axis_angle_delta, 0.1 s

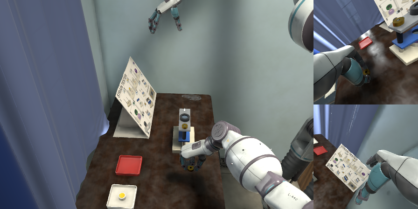R 529 -626 469, 0 0 -100, 100 0 0, 119, tips 21 -14 152, 30 130 154, 6 130 155. L 535 -40 73, 1 -1 -100, -97 25 -1, 10, tips 21 -36 153, 24 -78 155, 9 -55 80. Base. Camera 786 710 976, -12 -80 -59, -99 16 -2

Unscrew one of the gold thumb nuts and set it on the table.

right position: 0.0 0.0 0.0; rotation: -0.63 0.77 -0.07 0.1
left position: 0.2 1.4 -3.5; rotation: -0.52 -0.40 -0.75 0.2; gripper: 0.0; thumb: 0.1 -0.6 -0.1; index: 0.0 0.5 -0.1; middle: 0.0 0.0 0.0
base: 0.0 0.0 0.0
